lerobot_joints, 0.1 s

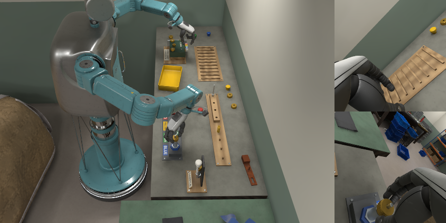R joints 94 43 -107 93 95 -107 -167, 418 -319 97, 0 0 -100, -79 -61 0, 32, tips 15 23 124, 24 70 125, 7 71 126. L joints 59 72 -53 114 56 -66 41, 508 361 170, 0 1 -100, -100 0 0, 16, tips 15 -25 125, 15 -69 126, 6 -43 74. Torso joints 306. Base. Camera 384 -1195 1139, 0 71 -71, 100 -1 -1
{"right_j1.pos": 94.2, "right_j2.pos": 43.4, "right_j3.pos": -106.9, "right_j4.pos": 93.1, "right_j5.pos": 94.6, "right_j6.pos": -107.4, "right_j7.pos": -167.5, "right_grip.pos": 34, "right_thumb_x.pos": 15.1, "right_thumb_y.pos": 22.9, "right_thumb_z.pos": 124.5, "right_index_x.pos": 24.0, "right_index_y.pos": 70.0, "right_index_z.pos": 125.1, "right_middle_x.pos": 6.8, "right_middle_y.pos": 70.6, "right_middle_z.pos": 125.6, "left_j1.pos": 59.1, "left_j2.pos": 72.2, "left_j3.pos": -53.0, "left_j4.pos": 113.6, "left_j5.pos": 56.2, "left_j6.pos": -65.6, "left_j7.pos": 41.5, "left_grip.pos": 17, "left_thumb_x.pos": 14.9, "left_thumb_y.pos": -24.7, "left_thumb_z.pos": 124.8, "left_index_x.pos": 15.2, "left_index_y.pos": -68.8, "left_index_z.pos": 125.7, "left_middle_x.pos": 6.2, "left_middle_y.pos": -43.1, "left_middle_z.pos": 73.8, "t1.pos": 305.9, "forward.pos": 0.0, "left.pos": 0.0, "turn_left.pos": 0.0}

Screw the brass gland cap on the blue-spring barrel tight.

{"right_j1.pos": 94.3, "right_j2.pos": 43.4, "right_j3.pos": -107.2, "right_j4.pos": 93.5, "right_j5.pos": 94.2, "right_j6.pos": -107.3, "right_j7.pos": -168.0, "right_grip.pos": 33, "right_thumb_x.pos": 15.2, "right_thumb_y.pos": 22.9, "right_thumb_z.pos": 124.5, "right_index_x.pos": 24.0, "right_index_y.pos": 69.8, "right_index_z.pos": 125.1, "right_middle_x.pos": 6.3, "right_middle_y.pos": 70.1, "right_middle_z.pos": 125.1, "left_j1.pos": 59.1, "left_j2.pos": 72.2, "left_j3.pos": -53.0, "left_j4.pos": 113.6, "left_j5.pos": 56.2, "left_j6.pos": -65.5, "left_j7.pos": 41.5, "left_grip.pos": 17, "left_thumb_x.pos": 14.9, "left_thumb_y.pos": -24.2, "left_thumb_z.pos": 124.8, "left_index_x.pos": 15.1, "left_index_y.pos": -68.5, "left_index_z.pos": 125.7, "left_middle_x.pos": 6.3, "left_middle_y.pos": -43.2, "left_middle_z.pos": 73.7, "t1.pos": 305.8, "forward.pos": 0.0, "left.pos": 0.0, "turn_left.pos": 0.0}
